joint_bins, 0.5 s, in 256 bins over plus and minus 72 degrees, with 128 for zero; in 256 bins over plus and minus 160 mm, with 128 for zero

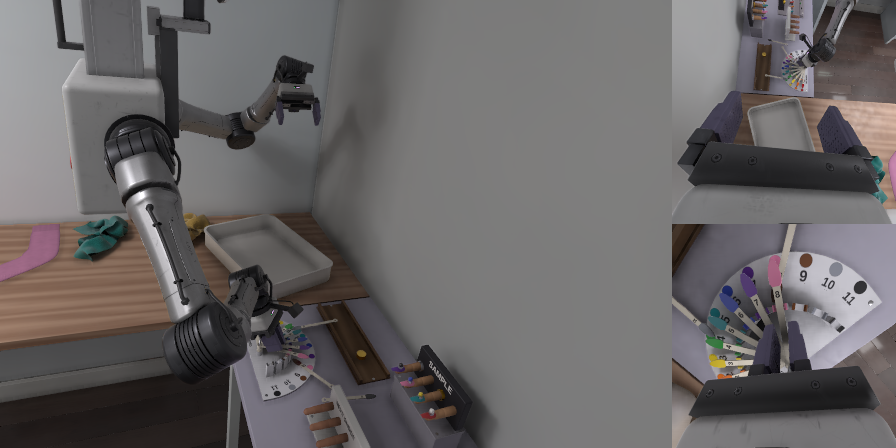R joints 21 62 -71 130 12 -84 107, 318 -311 854, 38 -25 -89, -56 -83 0, 14. L joints 63 30 -30 114 -78 89 -19, 453 83 1306, -4 -80 -60, -100 8 -4, 94. Torso joints 435. Base. Camera 49 -1103 1614, 39 81 -45, 92 -36 14

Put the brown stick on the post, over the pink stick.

135 133 128 133 138 127 111 38 128 128 128 128 128 128 128 255 128 128 128 128
